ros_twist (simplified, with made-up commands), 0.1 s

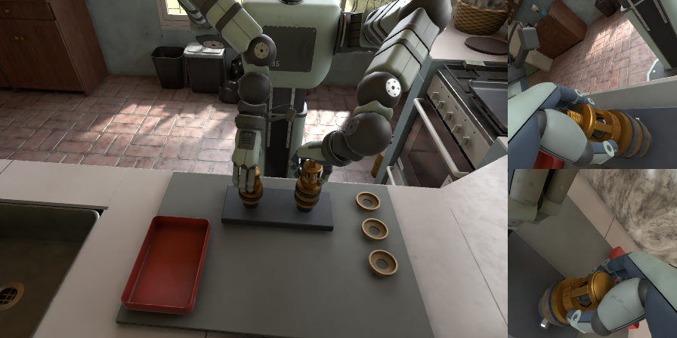R 502 -70 109, 0 0 -100, 99 -11 0, 35, tips 13 16 104, 18 64 105, 3 63 105, -10 60 103. L 504 63 136, 0 -1 -100, 71 70 -1, 36, tips 12 -17 104, 18 -65 105, 3 -66 105, -10 -61 103. Base. Camera 994 -29 610, -73 -5 -69, -8 100 1

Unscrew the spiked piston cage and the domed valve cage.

right_twist: {linear: {x: 0.000, y: 0.002, z: 0.007}, angular: {x: 0.00, y: 0.01, z: 1.85}}
right_gripper: {position: 0.020}
right_thumb: {thumb_x: 0.000, thumb_y: 0.000, thumb_z: 0.000}
right_index: {index_x: 0.000, index_y: 0.000, index_z: 0.000}
right_middle: {middle_x: 0.000, middle_y: 0.000, middle_z: 0.000}
right_ring: {ring_x: 0.000, ring_y: 0.000, ring_z: 0.000}
left_twist: {linear: {x: -0.007, y: 0.000, z: 0.003}, angular: {x: -0.01, y: -0.01, z: 1.85}}
left_gripper: {position: 0.020}
left_thumb: {thumb_x: 0.003, thumb_y: -0.014, thumb_z: -0.006}
left_index: {index_x: -0.004, index_y: 0.013, index_z: -0.002}
left_middle: {middle_x: -0.001, middle_y: 0.020, middle_z: -0.004}
left_ring: {ring_x: 0.000, ring_y: 0.011, ring_z: 0.000}
cmd_vel: {linear: {x: 0.000, y: 0.000}, angular: {z: 0.00}}
